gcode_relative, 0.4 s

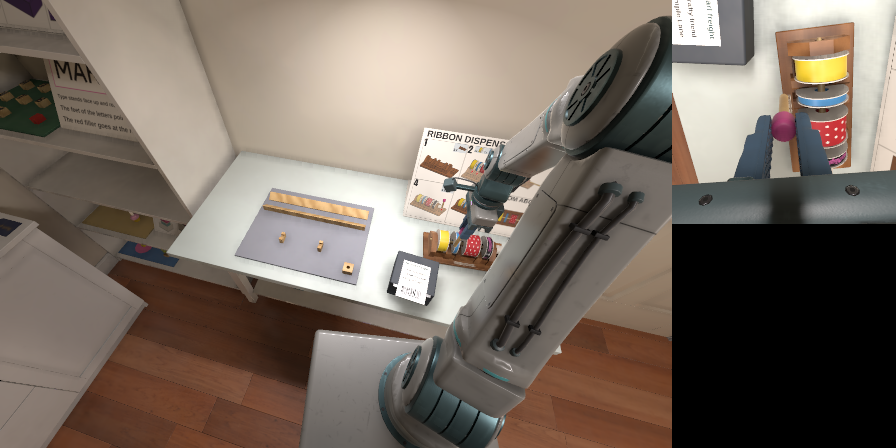R 449 -138 980, 0 1 -100, 99 -12 0, 18. Base. Camera -3 157 1568, 60 6 -80, 10 -99 0

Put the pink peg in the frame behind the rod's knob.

G91 G1 X17.0 Y-90.3 Z-1.7 A-0.4 B0.1 C1.1 S0.0
